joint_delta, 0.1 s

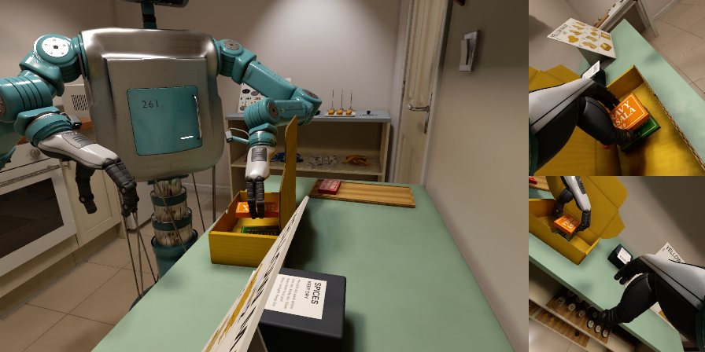R joints 38 38 -22 109 57 -77 -7, 516 -201 951, 8 7 -99, 74 67 10, 69, tips 15 5 124, 21 89 125, 4 89 125. L joints 58 36 -69 106 39 -63 36, 504 92 871, 0 0 -100, -85 52 0, 50, tips 16 -13 124, 21 -78 125, 4 -78 125. Torso joints 313. Base. Camera 1070 -207 1162, -82 47 -32, 50 86 -3

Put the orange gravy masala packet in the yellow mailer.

R499500500499500501499501t500500500i500499500m500500500 L474494476453470559496486t502476495i500516497m500510498 T501 B500500500
